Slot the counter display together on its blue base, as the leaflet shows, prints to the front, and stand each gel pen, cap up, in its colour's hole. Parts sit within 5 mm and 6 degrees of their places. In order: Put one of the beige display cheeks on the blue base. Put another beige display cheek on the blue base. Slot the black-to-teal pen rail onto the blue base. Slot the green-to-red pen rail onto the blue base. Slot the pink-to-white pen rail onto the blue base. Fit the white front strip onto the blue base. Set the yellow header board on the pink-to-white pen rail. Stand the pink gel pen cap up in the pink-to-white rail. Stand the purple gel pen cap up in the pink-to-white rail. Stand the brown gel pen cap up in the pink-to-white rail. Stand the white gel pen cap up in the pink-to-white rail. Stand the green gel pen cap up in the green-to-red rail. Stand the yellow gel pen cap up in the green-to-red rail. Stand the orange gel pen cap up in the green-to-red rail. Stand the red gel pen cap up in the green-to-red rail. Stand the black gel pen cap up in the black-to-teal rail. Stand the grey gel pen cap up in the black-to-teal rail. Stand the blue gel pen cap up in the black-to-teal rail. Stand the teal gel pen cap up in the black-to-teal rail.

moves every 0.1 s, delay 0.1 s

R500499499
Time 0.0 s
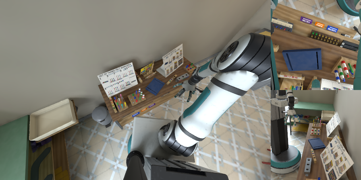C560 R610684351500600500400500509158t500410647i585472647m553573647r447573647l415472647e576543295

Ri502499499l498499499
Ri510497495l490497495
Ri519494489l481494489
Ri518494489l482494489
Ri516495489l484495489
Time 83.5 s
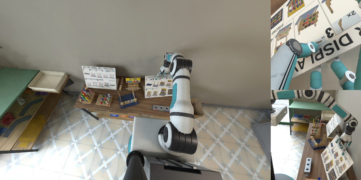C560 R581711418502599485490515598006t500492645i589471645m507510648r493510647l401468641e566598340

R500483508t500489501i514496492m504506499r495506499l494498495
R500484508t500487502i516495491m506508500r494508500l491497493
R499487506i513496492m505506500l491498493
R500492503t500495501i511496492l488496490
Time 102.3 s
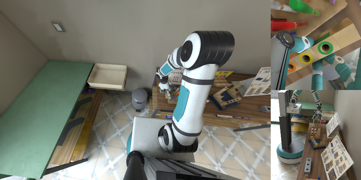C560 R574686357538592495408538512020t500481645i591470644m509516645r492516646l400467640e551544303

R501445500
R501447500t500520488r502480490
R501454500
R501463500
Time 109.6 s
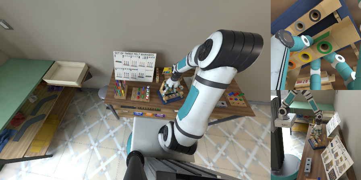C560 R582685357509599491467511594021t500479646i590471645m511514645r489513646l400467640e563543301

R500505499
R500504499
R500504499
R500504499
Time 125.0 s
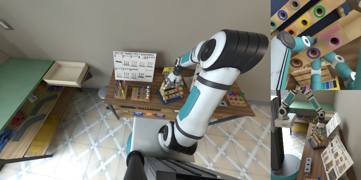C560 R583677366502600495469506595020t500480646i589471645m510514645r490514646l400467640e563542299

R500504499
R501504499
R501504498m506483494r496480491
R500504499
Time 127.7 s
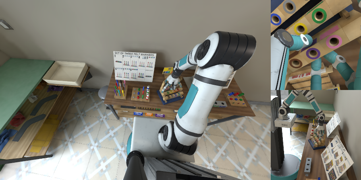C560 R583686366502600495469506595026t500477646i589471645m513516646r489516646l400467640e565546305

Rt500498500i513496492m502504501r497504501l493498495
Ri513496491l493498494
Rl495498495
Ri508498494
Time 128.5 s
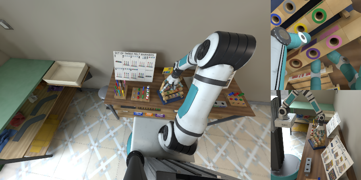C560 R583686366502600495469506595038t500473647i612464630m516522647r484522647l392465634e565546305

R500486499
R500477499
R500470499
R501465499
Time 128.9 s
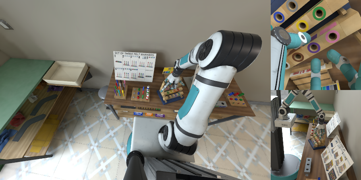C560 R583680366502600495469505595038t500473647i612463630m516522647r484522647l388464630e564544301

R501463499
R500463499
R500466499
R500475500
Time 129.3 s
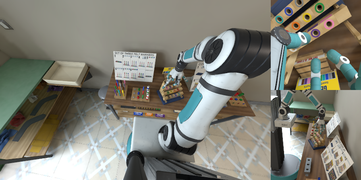C560 R583664366502600495469505595038t500473647i612463630m516522647r484522647l387464629e562538292

R501485500
R501494499
hold
hold
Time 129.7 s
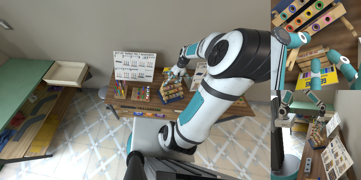C560 R583657367502600495469505595038t500473647i612463630m516522647r484522647l387464629e561537288

R500499499
B500506500
B500520501
B501535502
B501543503
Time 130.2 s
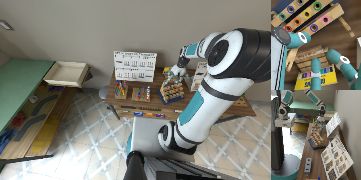C560 R582657367502600495469505595038t500473647i612463630m516522647r484522647l387464629e557537289

B501542503
B500532502
B500516501
hold
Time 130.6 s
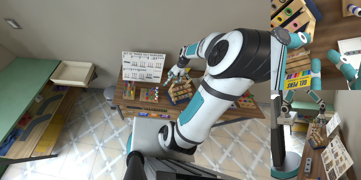C560 R583657366503600495469506595038t500473647i612463630m516522647r484522647l387464629e562536288

hold
hold
hold
hold
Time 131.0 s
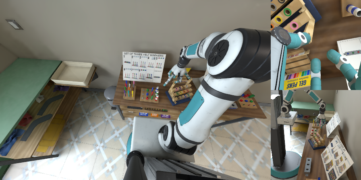C560 R583657367502600495469505595038t500473647i612463630m516522647r484522647l387464629e560537288

hold
hold
R506500503500501500500t500501500m499499500r501499500
R514500508501502500500t500504500m497496500r503496500
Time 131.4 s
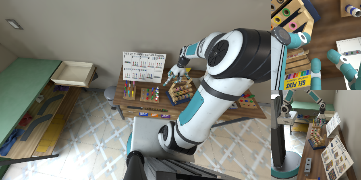C560 R583657367502600495469506595038t500473647i612463630m516522647r484522647l387464629e561537288

R525501516501504500500t500505500r504496500
R536502523501506501500t500505500m497496500r504495500
R545504530502507501500t500505500m497496500r504495500
R550504533502508500500t500505500m497496500
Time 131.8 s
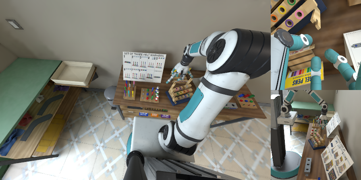C560 R593658374501600496475505597029t500478647i612463630m514518647r487518647l387464629e565540295

R552504535502509500500t500503499m498497499r502497499l501500500
R552505535502509500500t500510495i498501501m494492495r506492495l503501503
R549512533502508500500t500501499i501500499m499499499r501498499l500499500
R544522529502507500500t500505498i500501500m497496498r503496498l502500502
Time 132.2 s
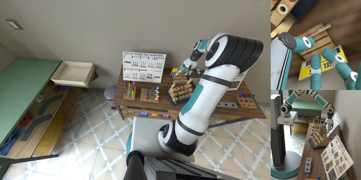C560 R615660390500600498487502599017t500484645i611464631m510514646r491513646l388464630e576552308

R531534520502505499500t500506497i499500501m496495497r504494497l504501504
R516542511502503499500t500509495i495501504m495493496r505493495l507502506
R505544504t500494504i504498496m502503503r497505503l498500498
R501544500t500491505i504499496m503506504r496507504l496499496
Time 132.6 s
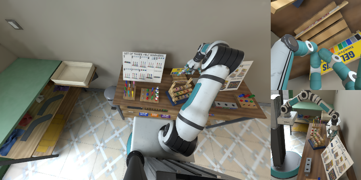C560 R628672399499600499495501600005t500490642i608465634m507509643r494508644l390464632e585567318

R499543499i506498494l493498493
R499540499i503499497l494498494
R499530499l494498494
R500518499l496499496
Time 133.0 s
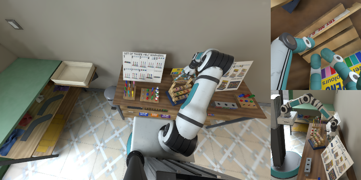C560 R629693400500600500495500600017t500483646i612464630m510513646r490513647l391465633e588576323

R500508499
Rl496499496
Rl496499496
hold
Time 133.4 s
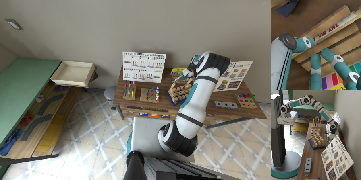C560 R629699400500600500495500600018t500483646i613463629m510514647r490513647l391465632e589579325

hold
hold
R499499499
R498499499
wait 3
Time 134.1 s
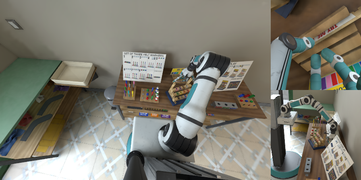C560 R628699400500600500495500600018t500483646i613463629m510514647r490513647l391465632e589579325

R500502499
R501505499
R501509499
R500511499
R500509499
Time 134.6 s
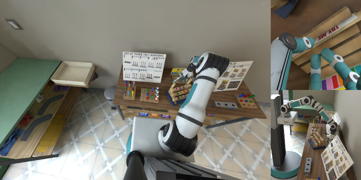C560 R629701400500600500495500600018t500483646i613463629m510514647r490513647l391465632e589580325

R500506499
hold
hold
Rt500501500m499499500r501498500
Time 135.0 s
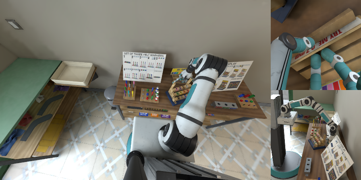C560 R629704399500600500495500600018t500483646i613463629m510514647r490513647l391465632e590582326

Rt500504500m497496500r503496500
hold
Rt500504500m497496500r504495500
Rt500504501m497496500r504495500
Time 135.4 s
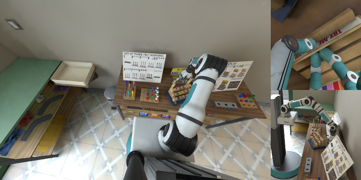C560 R629704399500600500495500600010t500486646i613463629m508511647r492510647l391465632e590582326

Rt500504500m497496499r504495499
Rt500505500m496495500r505494501
Rt500501499m495494501r504496501
Rt500502499m495495501r503497498
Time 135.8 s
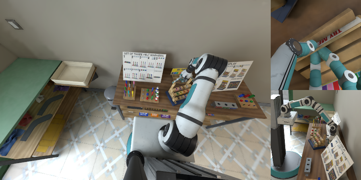C560 R629704399500600500495500600004t500490647i613463629m507508648r494507650l391465632e590582326

R499500499t500506497i498501502m495496495r506493494l498499498
Rt500511494i494502505m493493491r508491491l501500501
Rt500512493m493492490r509490491l504501503
R500499499i494502505l506502504
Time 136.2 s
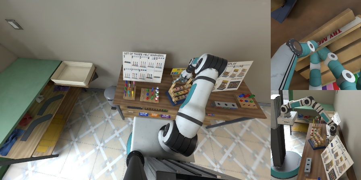C560 R629705399500600500495500600002t500491647i610464632m506506648r494506649l392465634e590582326

Rt500511494i494502505m492491493r510487494l506502505
Ri494502505l506502504
Ri494502504l506502504
Ri494502504l503501502
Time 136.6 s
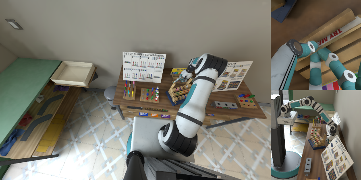C560 R629704400500600500495500600001t500491647i603467637m506506647r495506650l399467639e590582326

R500498499i494502504
R500493499i493502504
R500485499i493502504
R500471499
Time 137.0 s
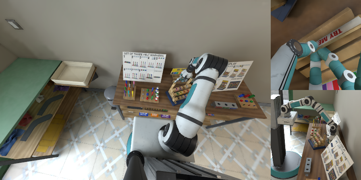C560 R629703399500600500495500600001t500491647i595469642m506506647r495506650l403469642e590581326

R499460499i495502503r509487491l497499498
R499453499
R500451499
R500450499
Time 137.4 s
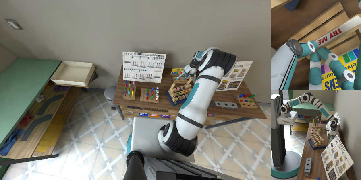C560 R629685400500600500495500600001t500491647i590471645m506506647r495505650l403469642e587573322

R500451498
R499452493501499501500
R497455485504498501500
R495464471507497501500
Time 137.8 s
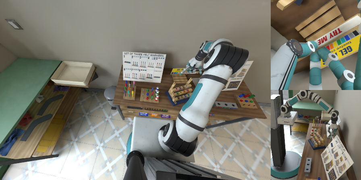C560 R629667398500600501495499600001t500491647i589471646m506506647r495505650l402468641e584563315

R493475458510496502500
R492486449513494503500
R491494444514493503500
R491498440515493503500
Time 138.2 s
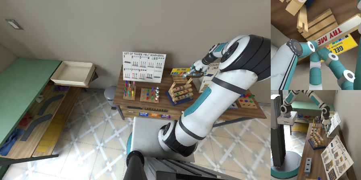C560 R626655383496599516489483598001t500491647i589471646m506506647r495505650l402468641e579545297

R490499438516493503500
R490500437516493503500
R490502439515493503500r509486491
R491512448513493502500
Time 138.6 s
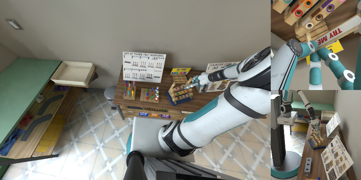C560 R621655354489590541479457588001t500491647i589471646m506506647r495505650l402468641e572534276

R493525460510494502500
R496532475506496501500
R498532488
R499531495
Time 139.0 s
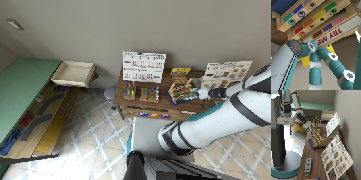C560 R619665339484584552475445580001t500491647i589471646m506506647r495505650l402468641e574534270

R500530498500500500500
R500530500
R500530500
R500530500
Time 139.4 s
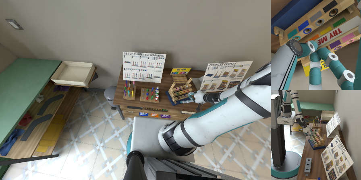C560 R619679338483584552474445580001t500491647i589471646m506506647r495505650l402468641e584539276

R500530499
R499526499
R499519499
R500510499
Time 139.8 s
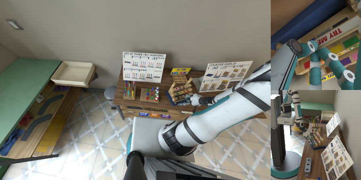C560 R618692338483584552474445580001t500491647i589471646m506506647r495505650l402468641e594545282

R500503499t500511494m493492494r510485490
hold
hold
R499499500501500500500
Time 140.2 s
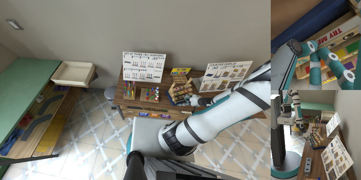C560 R619693338483584552474445580001t500490647i589471646m506506647r495505650l402468641e596547284

R499499500502500500500
R500500499503500499500
R499501499504500499500
R499502500504500500500
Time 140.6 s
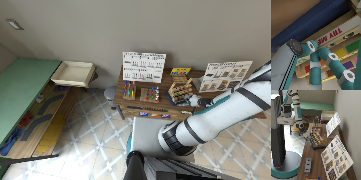C560 R619694338484582555474443578001t500490647i589471646m506506647r495505650l402468641e597547284

R499503500503500500500
R499504500
R499504500
R499504500
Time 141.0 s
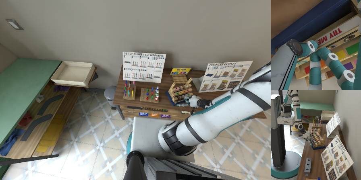C560 R618695339484580558474440576001t500490647i589471646m506506647r495505650l402468641e599549284

R499504500
R500504501
R500504501
R499503500
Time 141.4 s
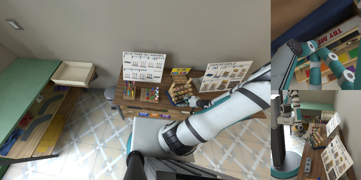C560 R618697339484580558474440576001t500490647i589471646m506506647r495505650l402468641e600551285

R499501500
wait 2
Rt500510494m493493494r508486491
Rt500504498m497497498r504493497l499500500
Rt500499500m500501500r500500499
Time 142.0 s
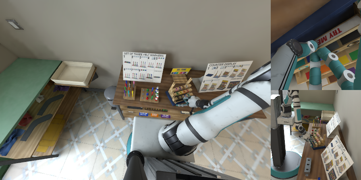C560 R618698339484580558474440576001t500490647i589471646m506506647r495505650l402468641e601551286

Rr500501498
Rm501501500r497504500
Rt500500499r498503499l501500501
R500500499t500498499m501501499r499502498
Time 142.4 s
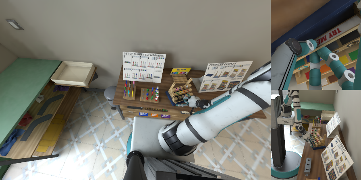C560 R618698339484580558474440576005t500488648i589471646m507507647r493507650l402468641e601551286

Rt500495499i504499498m503504499r498504497l498499499
Ri513496492m502505499l492497494
R499499499t500499500i513496492m501503500r499503499l490497493
Ri513496492l493498495
